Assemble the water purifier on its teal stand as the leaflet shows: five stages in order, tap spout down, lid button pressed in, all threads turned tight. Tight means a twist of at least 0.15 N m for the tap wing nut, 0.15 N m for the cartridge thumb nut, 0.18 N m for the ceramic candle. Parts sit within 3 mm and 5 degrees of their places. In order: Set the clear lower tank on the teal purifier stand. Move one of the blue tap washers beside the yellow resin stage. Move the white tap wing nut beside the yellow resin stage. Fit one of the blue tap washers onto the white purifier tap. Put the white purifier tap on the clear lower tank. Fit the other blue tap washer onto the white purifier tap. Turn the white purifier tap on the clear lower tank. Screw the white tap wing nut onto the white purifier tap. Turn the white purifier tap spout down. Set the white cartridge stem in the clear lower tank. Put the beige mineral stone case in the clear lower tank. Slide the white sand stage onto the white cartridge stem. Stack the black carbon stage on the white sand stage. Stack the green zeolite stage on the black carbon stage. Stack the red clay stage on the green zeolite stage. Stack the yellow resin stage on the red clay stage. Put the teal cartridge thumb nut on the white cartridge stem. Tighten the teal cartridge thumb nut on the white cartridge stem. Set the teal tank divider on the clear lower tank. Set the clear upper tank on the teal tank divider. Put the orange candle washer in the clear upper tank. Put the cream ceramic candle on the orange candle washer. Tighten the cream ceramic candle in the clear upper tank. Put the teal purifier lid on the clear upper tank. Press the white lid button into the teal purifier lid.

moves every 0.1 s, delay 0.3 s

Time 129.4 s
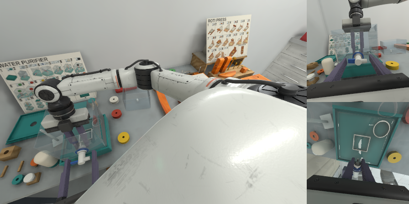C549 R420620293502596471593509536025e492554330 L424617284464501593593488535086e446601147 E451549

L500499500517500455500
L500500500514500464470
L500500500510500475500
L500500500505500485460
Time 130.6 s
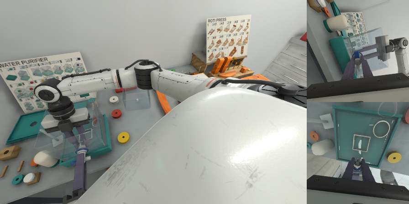C549 R420620293502596471593509536025e492554330 L424617284464499593515401505023e440600148 E451549

L500500500481500549500
L500500500480500553500
L499501500480500554500
R500500499 L499501500479500554500
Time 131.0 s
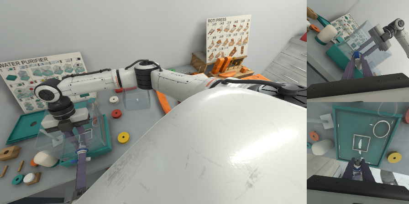C549 R420620293502596471593509536025e492554330 L424617284465500594556420521023e442600148 E451549

L499500500479500554500
L499500500479500554500e520504499
L499500500479499555500
L499500500479499555500
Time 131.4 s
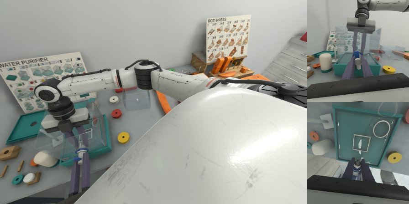C549 R420620293502596471593509536025e492554330 L424617284465500594593494535023e446601147 E451549

L499500500479499555500
L499500500480499551500
L499500500483499545500
L499499500486499536500
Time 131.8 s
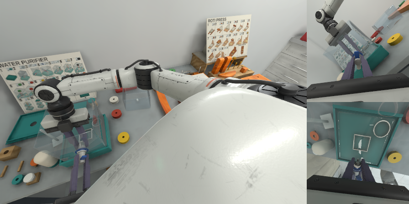C549 R420620293502596471593509536025e492554330 L424617284464501593564573524023e454602147 E451549

R501500500 L499500500490499525500
L499500500495499514500
L498500500498499506500
hold
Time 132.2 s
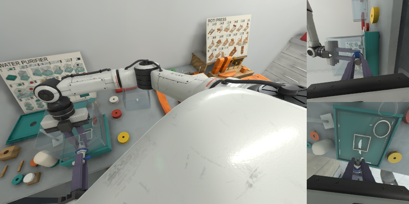C549 R420620293502596471593509536025e492554330 L424617284463501593502600500023e462603148 E451549

hold
L499500500500499499540
L499500500501499499540
L499500500501499500540
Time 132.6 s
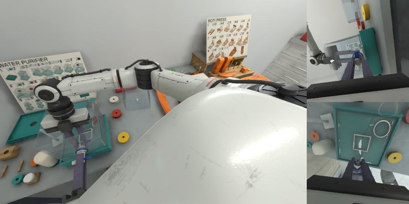C549 R420620293502596471593509536025e492554330 L424617284464501593488599495023e463603148 E451549

L498500500500499500540
L498499500500499499540
L501500500500499499540
L501500500500499500525
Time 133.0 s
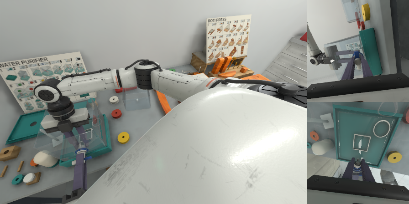C549 R420620293502596471593509536025e492554330 L424617284464500593488599495023e463603148 E451549

L500500500500500500500
hold
hold
L501500500501500499500
